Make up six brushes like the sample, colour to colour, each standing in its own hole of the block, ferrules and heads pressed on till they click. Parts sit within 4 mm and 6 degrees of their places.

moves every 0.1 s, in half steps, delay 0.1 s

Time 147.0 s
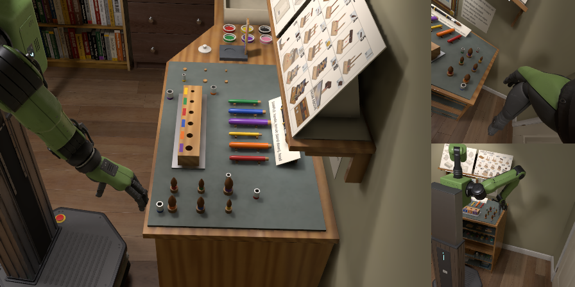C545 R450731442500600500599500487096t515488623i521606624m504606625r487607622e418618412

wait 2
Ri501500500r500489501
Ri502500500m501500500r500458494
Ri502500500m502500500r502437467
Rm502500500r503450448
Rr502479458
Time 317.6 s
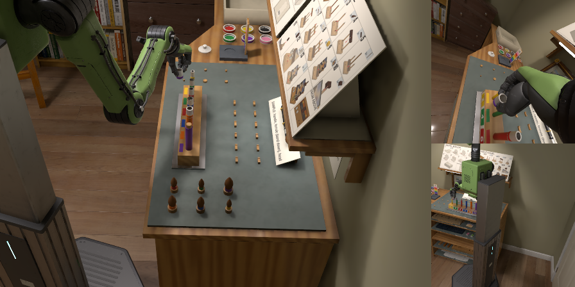C545 R479732584507600499549498587017t515532624i524563625m506563625r490543556e448702493

R540424441499516492500
R541432431499520492500
R541442424501522490500
R536462411503524492500
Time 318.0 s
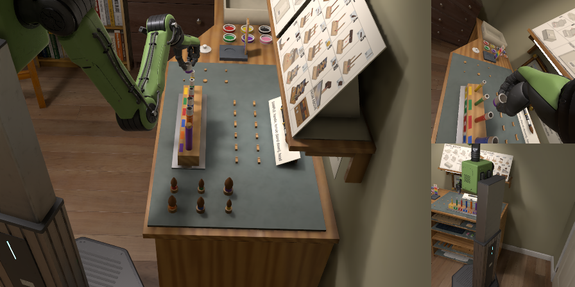C545 R486719572512599498559495580017t515532624i524563625m506563625r490543556e456700486

R529480402503528494500
R522500398504528498500
R516514397504528500500
R509526398504526502500
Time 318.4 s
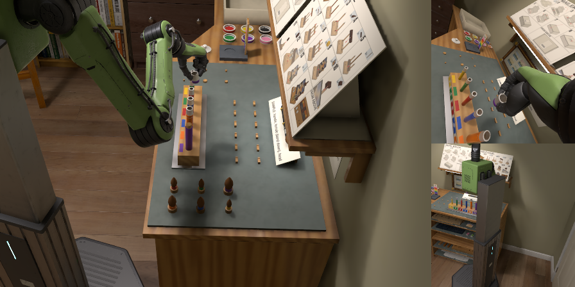C545 R492717548514599498575490565017t515532624i524563625m506563625r490543556e471690461

R503534402505524507500
R493544407505518511500
R484552414505512514500
R482550436503500514500
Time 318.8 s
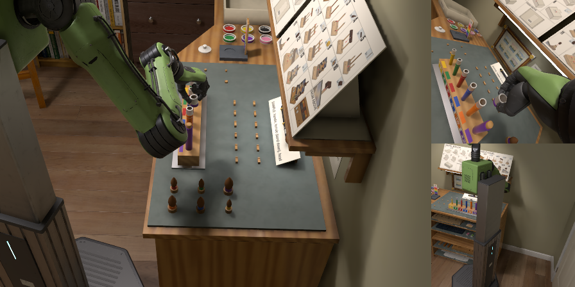C545 R490725529507600501583493555017t515532624i524563625m506563625r490543556e479674441

R486542459503488510500
R490528481501484506500
R495516493500486502500
R498508500500492500500
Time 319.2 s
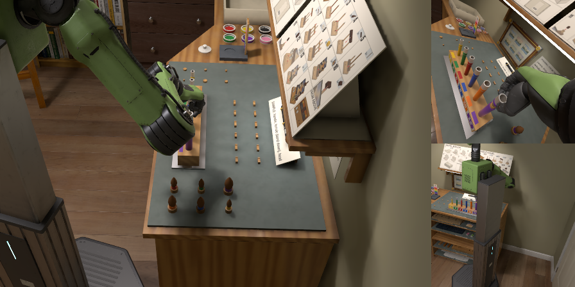C545 R488731523502600502579497561017t515532624i524563625m506563625r490543556e482666436

R500504498500496500500
hold
hold
hold
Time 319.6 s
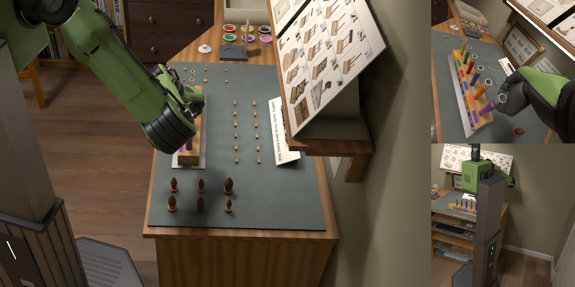C545 R488732523502600502577497563017t515532624i524563625m506563625r490543556e483664436

R500500502500504500500
R498502502500508500500
R498502500500510502500
R498502500500510502500
R500500500498510500500
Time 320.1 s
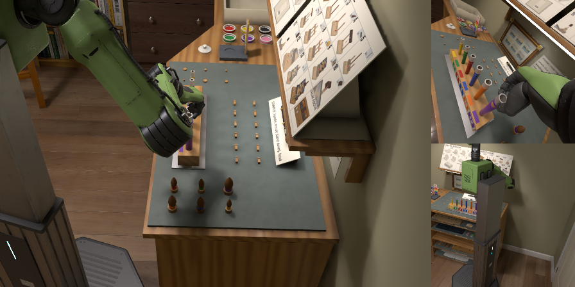C545 R488733523501600502581498559017t515532624i524563625m506563625r490543556e480668436

R500502502498510500500
R500502500
R500504500
R500504500
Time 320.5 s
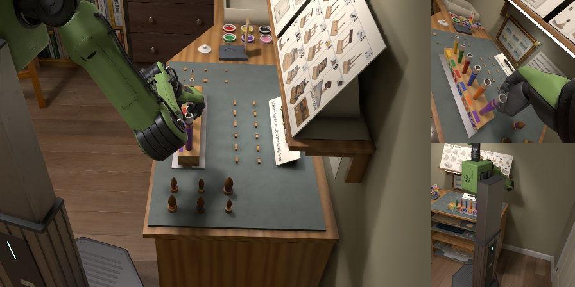C545 R488733523501600501584499555017t515532624i524563625m506563625r490543556e478671436

R500504500500498500500
R500504500500496500500
R500506500500494500500
R500506500
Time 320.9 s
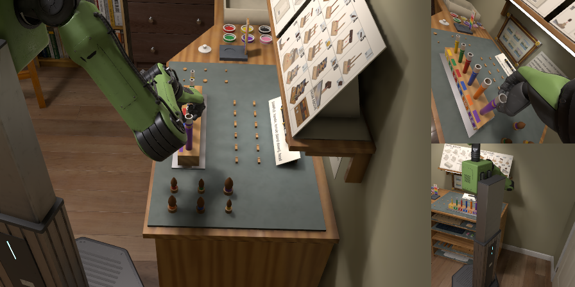C545 R488734523501600501583499556017t515532624i524563625m506563625r490543556e478671436

R500504500500496500500
R500504500500496500500
R500504500500496500500
hold
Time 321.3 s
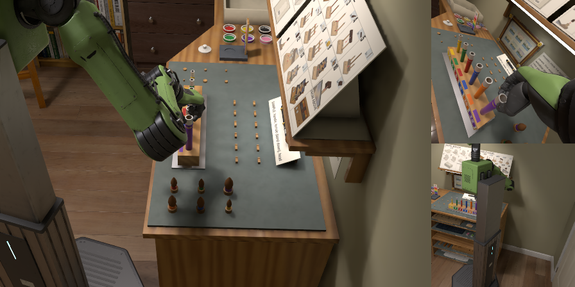C545 R488735523501600501581499559017t515532624i524563625m506563625r490543556e478670436

hold
hold
R500502500500496500500t501518494i499491497m499491496
R500506500500494500500t503527489i498486495m499487494
R498514500
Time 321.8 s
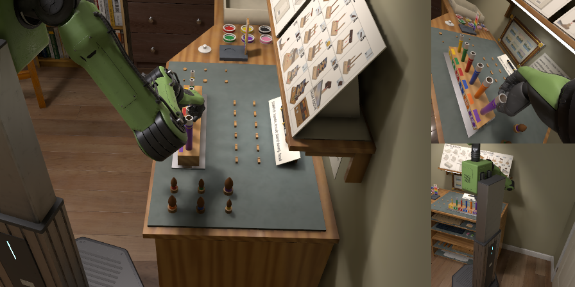C545 R488736523501600501579498561016t515532624i524563625m506563624r490543556e478670435

R498520500498498502500t503527489i498486495
R498520500498500502500m500487494
R500520498498502502500
R502520496t504528488m500487495
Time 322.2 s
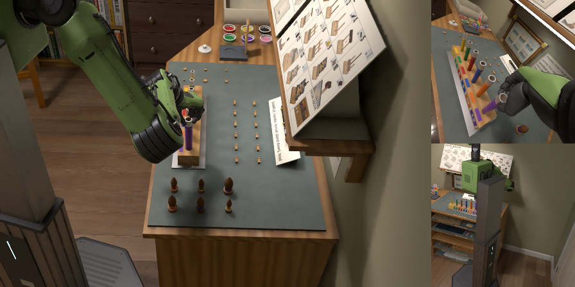C545 R487738523501600501579499562015t515533623i524563624m506563624r490543556e476672435

R504518496
R506510497498500500500
R504500498500498500500
R504492498500500500500
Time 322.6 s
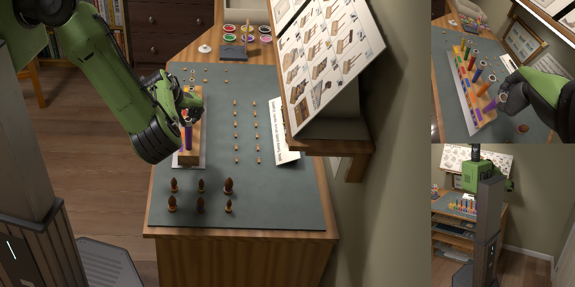C545 R488738523501600501579499562015t515533623i525563624m506563624r490543556e477671435

R502486500500502500500
R498486500500504500500
R496490500
R498494500500502500500
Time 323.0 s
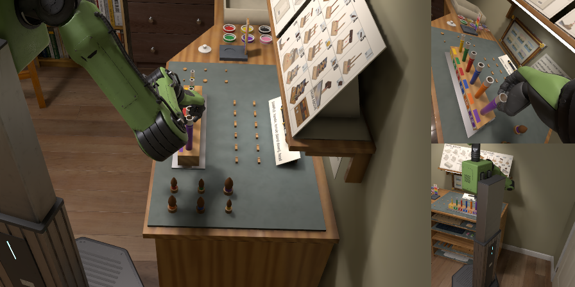C545 R488736523501600501580499560015t515533623i525563625m507563624r490543556e478670435

hold
R500500500
hold
hold
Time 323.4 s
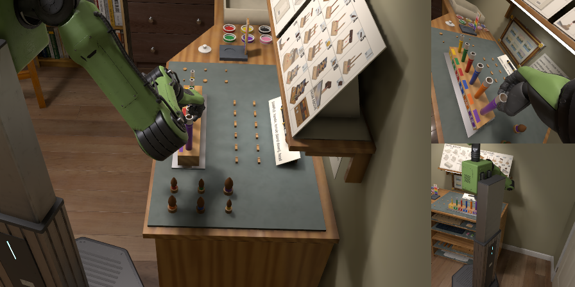C545 R488735523501600501580498560015t515533623i525563625m507563624r490543556e478670436

hold
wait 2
R498500500
hold
hold
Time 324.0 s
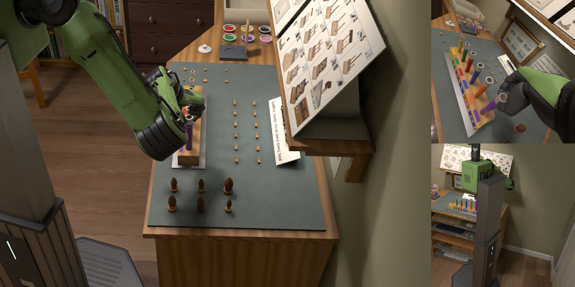C545 R488735523501600501580499560015t515533623i525563625m507563624r490543556e478670435

hold
R500502500500498500500
R500506500500496500500
R500508500500494500500
R498508500500494500500t503521493i498490497m499489496
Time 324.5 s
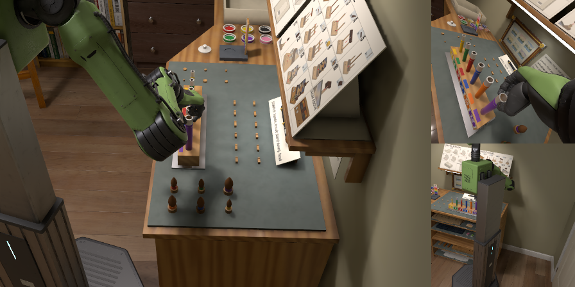C545 R488736523501600501579498561015t515533623i525563625m507563624r490543556e478670435

R498508500500494500500t501507498i499497499m500496499
R498506500500496500500t500499500i500501500m500501500
Rt500498500i500502500m500502500
R502498498t500497500i500503500m500503500
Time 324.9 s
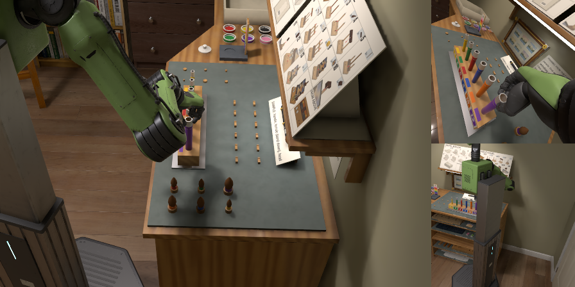C545 R488737523501600501577499564019t515531624i525565625m506565625r490543556e478670435

R511478493500498498500t500497500i500504500m500504500
R522464484498494496500i500502500m500502500r500499502
R539490466492486497500t500498500i499499500m500500501r500499505
R551530449486478503500i499499500m500499500r500499505
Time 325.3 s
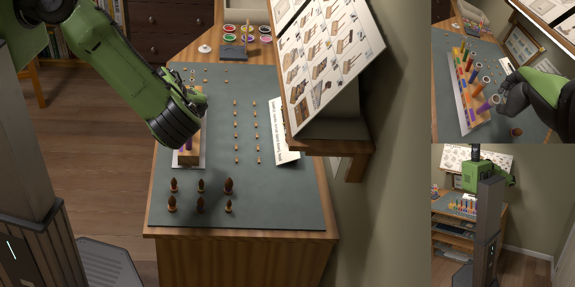C545 R491733521503600501575497567024t515528624i525568625m506568625r490542558e486661436

R548556440485472509500r500499506
R536564437487468513500t500499501r500499505
R528564432491466515500
R525558426493466515500
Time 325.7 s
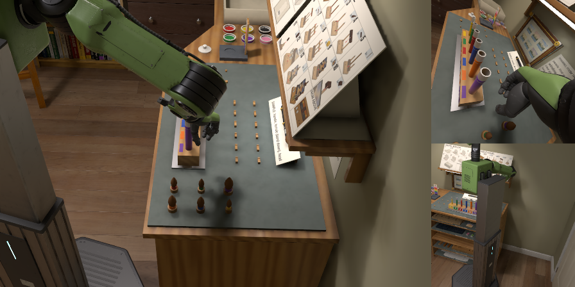C545 R501746506496599490556510582025t515527624i524567625m506567625r490541565e498641441

R526552420497466516500
R526544414501466516500
R531536408505466513500
R537528405507468507500
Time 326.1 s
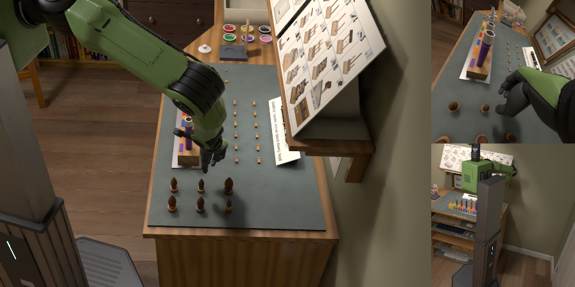C545 R506756487489599488533515593025t515527625i524567625m506567625r490541566e496641437

R550522414514474497500
R559520427517482490500
R553520451515494485500
R539520473511502487500
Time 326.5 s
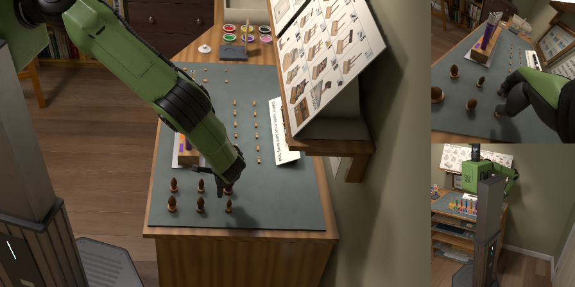C545 R517761472495600497520504598025t515527625i524567625m506567625r490541566e489648431

R523516490507506491500
R510512497
hold
R500502500500502498500
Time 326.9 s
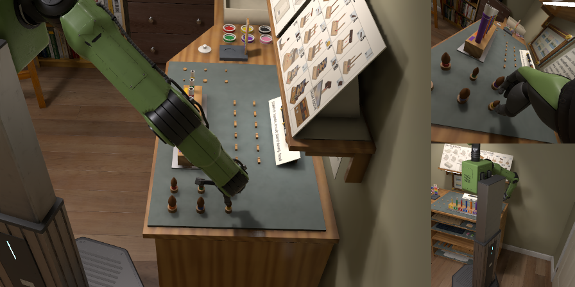C545 R521763471499600500523500597025t515527625i524567625m506567625r490541566e485653430

hold
hold
R500506502498508500500
R500514502498518500500
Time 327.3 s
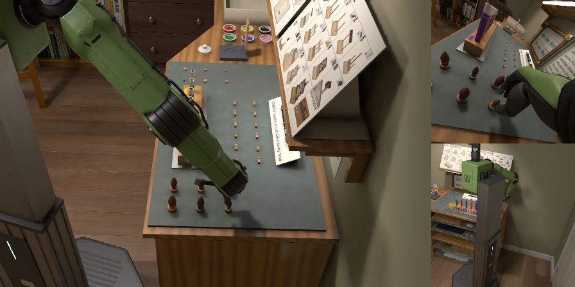C545 R521763471500600500524500597025t515527625i524567625m506567625r490541566e485653430

R500518502498522502500
R500518500498522500500
R500518502498520500500
R500520500500518500500t500502500i500498501m500498501
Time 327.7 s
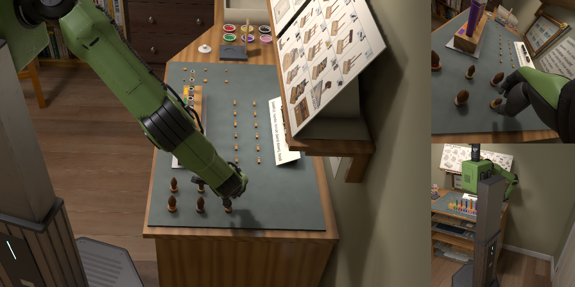C545 R521767471499600499538502592025t515527625i524567625m506567625r490541566e483656429

R500518502500514500500t501505499i500499500m500499500
R500514500500512500500t500502500i500498500m500498500
hold
R500502500t500499500
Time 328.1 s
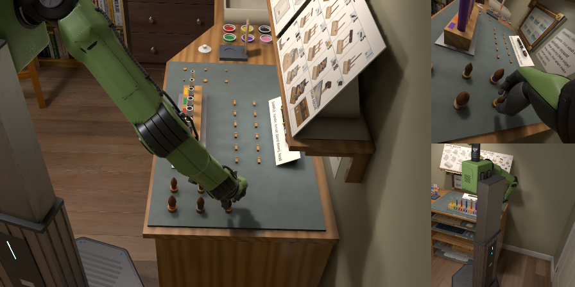C545 R521770471499600499548502588020t515529624i524565625m506565625r490541566e480660429

hold
Rt500505500i500495500m500495500
hold
Rt500505500i500495500m500495500
Rt500503500m500498500
